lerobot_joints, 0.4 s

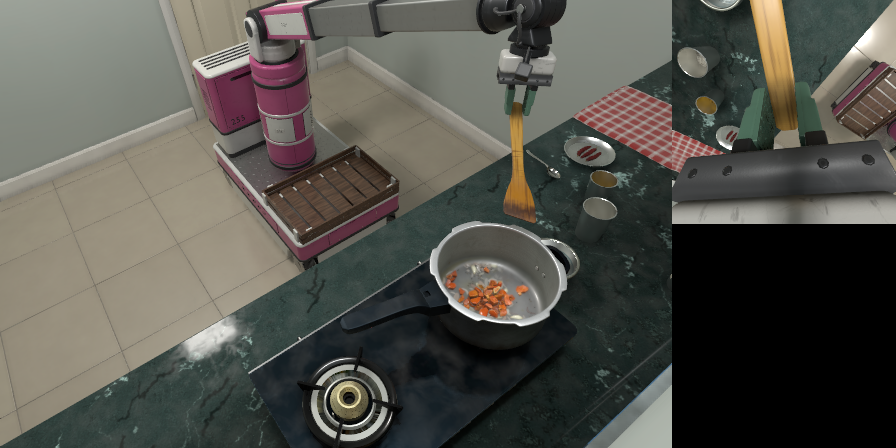R joints 0 110 317 324 -11 -100 43, 1081 -31 1147, 17 -18 -97, -72 -70 0, 23. Camera 1564 -762 1709, -58 35 -74, 57 82 -6
{"j1.pos": -0.1, "j2.pos": 110.1, "j3.pos": 317.3, "j4.pos": 324.2, "j5.pos": -10.7, "j6.pos": -99.8, "j7.pos": 43.2, "grip.pos": 25}

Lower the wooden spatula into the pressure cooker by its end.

{"j1.pos": 5.3, "j2.pos": 110.2, "j3.pos": 347.2, "j4.pos": 354.0, "j5.pos": -5.5, "j6.pos": -103.8, "j7.pos": 34.3, "grip.pos": 0}
